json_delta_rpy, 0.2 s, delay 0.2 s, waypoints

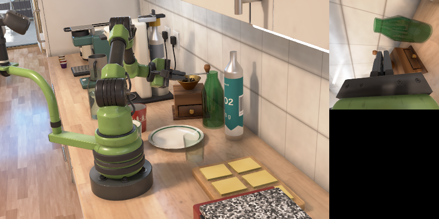R 434 15 189, 67 -69 -28, -47 -10 -88, 3. Camera -893 -658 653, 81 46 -37, 47 -88 -7

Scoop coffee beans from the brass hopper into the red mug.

{"arm": {"position": {"x": -2.8, "y": 2.1, "z": -2.7}, "rotation": {"roll": -4.8, "pitch": -3.7, "yaw": 2.7}, "grip": 0.00}}
